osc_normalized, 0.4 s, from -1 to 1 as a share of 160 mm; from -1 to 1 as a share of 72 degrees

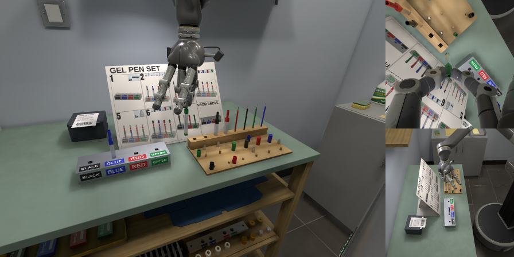R 637 -151 187, -3 5 -100, -49 87 6, 2, tips 0 -16 177, 30 122 159, 0 10 177, -30 124 157. Camera 169 194 389, 69 -56 -46, -62 -79 3

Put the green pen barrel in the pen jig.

[0.138, 0.477, -0.038, 0.000, 0.000, 0.000, 1.00, 0.000, 0.000, 0.000, 0.000, 0.000, 0.000, 0.000, 0.000, 0.000, 0.000, 0.000, 0.000]
